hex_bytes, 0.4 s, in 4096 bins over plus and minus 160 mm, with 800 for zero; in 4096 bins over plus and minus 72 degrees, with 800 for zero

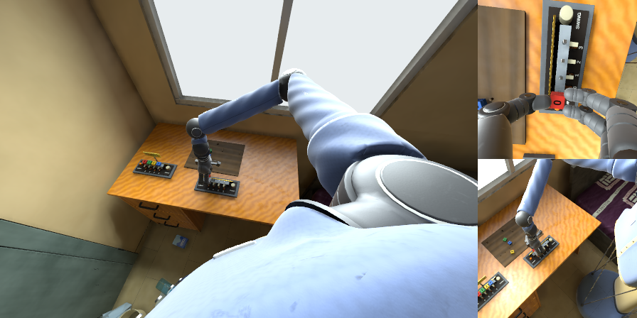R -183 822 487, -2 100 -1, -16 -2 -99, 19, tips 0 -21 158, 15 20 160, -15 20 160. Base. Head -30 53. Camera 1665, 0 80 60, 100 0 0

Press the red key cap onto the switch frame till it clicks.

81C8358197FD8057E8F96800800800800800800800800800800800800800800
